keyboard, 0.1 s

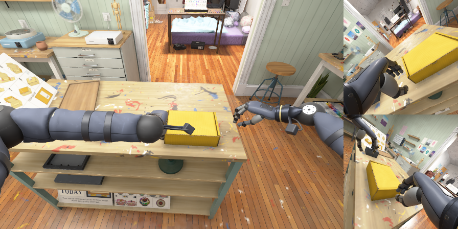R 269 458 466, -41 89 22, -66 -45 60, 6, tips 15 36 125, 21 56 126, 4 58 125, -13 57 122, -28 59 109. L -33 463 423, 2 97 22, -6 23 -97, 40, tips 15 -19 124, 21 -74 126, 4 -75 126, -13 -75 122, -27 -77 109. Base. Head -1 42. Camera 591, 0 67 74, 100 0 0

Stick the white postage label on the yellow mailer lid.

R> a2 r2 w1 k2 e2 l2 x6 thumb 0 3 0 index 0 -3 0 middle 0 -2 0 ring 0 -1 0 little 0 -2 0 L> a21 r1 s4 i2 x1
